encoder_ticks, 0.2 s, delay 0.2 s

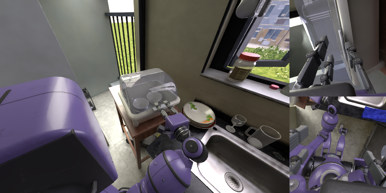R joints 162 57 -68 104 -40 107 -85, 338 16 557, 0 0 -100, 0 -100 0, 128. L joints 32 -7 -10 122 92 86 146, 497 282 164, 39 91 -15, -6 -14 -99, 36. Torso joints 385. Camera 174 64 560, 52 57 -64, 74 -67 0
3889,2691,1269,3228,1596,3263,1081,128,2411,1969,1938,3434,3093,3028,3704,36,385

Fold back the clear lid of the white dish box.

3888,2691,1269,3227,1595,3263,1081,128,2536,1944,2011,3532,3151,3067,3487,36,386
